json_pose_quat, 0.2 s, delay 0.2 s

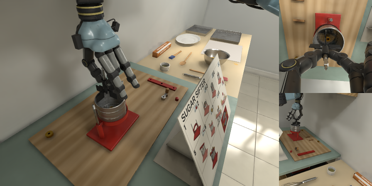R 718 -24 253, -1 0 -100, -100 3 1, 12, tips 0 -19 175, 30 103 174, 0 16 178, -30 99 175. Camera 432 248 510, 38 -67 -64, -87 -50 1
{"arm": {"position": [0.718, -0.024, 0.253], "rotation": [0.005, 0.697, -0.717, -0.004], "gripper": 0.012, "thumb": [0.000, -0.019, 0.175], "index": [0.030, 0.103, 0.174], "middle": [0.000, 0.016, 0.178], "ring": [-0.030, 0.099, 0.175]}}

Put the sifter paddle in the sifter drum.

{"arm": {"position": [0.707, -0.024, 0.242], "rotation": [0.006, 0.707, -0.707, -0.014], "gripper": 0.000, "thumb": [0.000, -0.006, 0.170], "index": [0.030, 0.108, 0.170], "middle": [0.000, -0.004, 0.168]}}
